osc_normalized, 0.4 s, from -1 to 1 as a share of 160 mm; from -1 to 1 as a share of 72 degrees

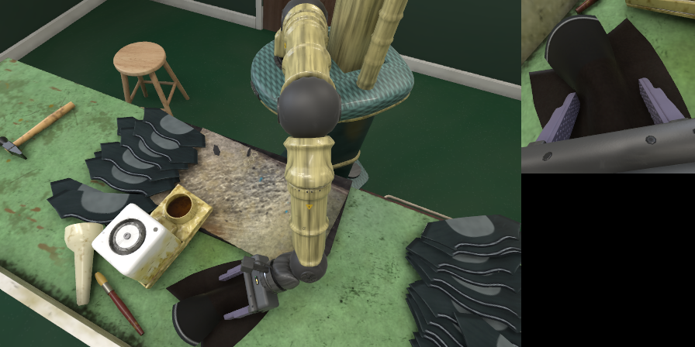R 428 484 18, 79 -10 -61, -13 -99 -1, 76. Camera 406 645 758, -19 -52 -84, -94 34 0

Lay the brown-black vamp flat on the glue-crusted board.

[-0.001, -0.002, 0.076, 0.000, -0.005, 0.000, -0.12]
